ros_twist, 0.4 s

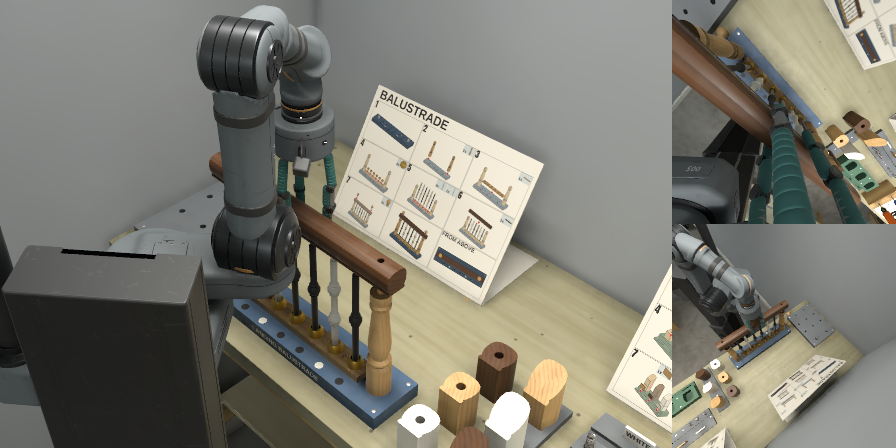R 280 -194 1159, -1 1 -100, 76 -65 -1, 59. Base. Camera -885 -385 2083, 78 9 -63, 11 -99 -1

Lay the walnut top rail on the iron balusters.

twist: {linear: {x: 0.001, y: -0.004, z: -0.026}, angular: {x: 0.00, y: 0.00, z: 0.00}}
gripper: {position: 0.048}
cmd_vel: {linear: {x: 0.000, y: 0.000}, angular: {z: 0.000}}
